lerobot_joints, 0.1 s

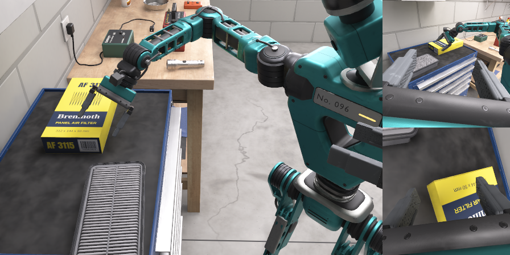R joints 76 105 -78 112 -95 44 -35, 431 -513 91, 69 -2 -72, 51 -69 51, 94. L joints 46 26 6 127 -71 83 -15, 336 108 332, 9 -99 -7, -99 -7 -15, 94. Torso joints 228. Camera 823 258 698, -55 -57 -60, -72 69 0
{"right_j1.pos": 75.8, "right_j2.pos": 105.1, "right_j3.pos": -77.8, "right_j4.pos": 111.6, "right_j5.pos": -95.3, "right_j6.pos": 43.9, "right_j7.pos": -35.5, "right_grip.pos": 100, "left_j1.pos": 46.3, "left_j2.pos": 25.6, "left_j3.pos": 6.4, "left_j4.pos": 126.7, "left_j5.pos": -71.0, "left_j6.pos": 83.1, "left_j7.pos": -15.3, "left_grip.pos": 100, "t1.pos": 227.9}

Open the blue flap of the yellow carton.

{"right_j1.pos": 75.4, "right_j2.pos": 104.2, "right_j3.pos": -78.2, "right_j4.pos": 110.8, "right_j5.pos": -96.0, "right_j6.pos": 43.4, "right_j7.pos": -35.1, "right_grip.pos": 76, "left_j1.pos": 46.3, "left_j2.pos": 25.6, "left_j3.pos": 6.4, "left_j4.pos": 126.6, "left_j5.pos": -71.0, "left_j6.pos": 83.1, "left_j7.pos": -15.3, "left_grip.pos": 100, "t1.pos": 227.9}
